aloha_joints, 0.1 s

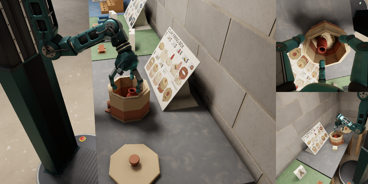R joints -19 -7 121 -26 -84 -142, 380 50 193, 0 0 -100, -91 41 0, 98, tips 0 -57 152, 48 28 151, -51 30 154. Torso joints 835. Base. Camera 668 -616 725, -27 74 -62, 94 34 -1
[-0.324, -0.116, 2.117, -0.458, -1.458, -2.473, 0.67, 0.000, -0.057, 0.152, 0.048, 0.028, 0.151, -0.051, 0.030, 0.154, 0.835, 0.000, 0.000, 0.000]

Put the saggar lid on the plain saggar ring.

[-0.128, -0.080, 2.056, -0.381, -1.378, -2.594, 0.67, 0.000, -0.058, 0.152, 0.048, 0.028, 0.151, -0.051, 0.030, 0.154, 0.835, 0.000, 0.000, 0.000]
